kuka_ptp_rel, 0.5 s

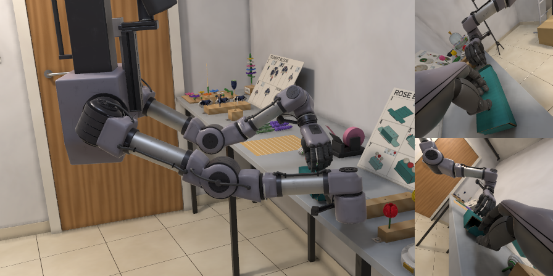R joints 60 12 33 88 -97 -88, 655 -146 835, 5 71 -70, 4 70 71, 11, tips 15 34 125, 22 60 125, 5 60 125, -12 60 122, -31 61 109. L joints 55 -14 67 30 -102 -55, 645 28 864, 2 -7 -100, -21 97 -8, 19, tips 15 -30 124, 22 -64 125, 5 -64 125, -12 -64 121, -32 -65 109. Torso joints 291. Base. Camera 332 -1457 1419, -1 96 -28, 100 -1 -6

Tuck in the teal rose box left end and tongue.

R: PTP_REL {A1 -3.30, A2 -1.98, A3 5.13, A4 0.04, A5 1.96, A6 2.06}
L: PTP_REL {A1 -0.06, A2 0.02, A3 0.12, A4 0.00, A5 -0.07, A6 0.01}
L: GRIP(25.4)
L: SET_thumb({thumb_x 0.8, thumb_y 0.9, thumb_z -0.2})
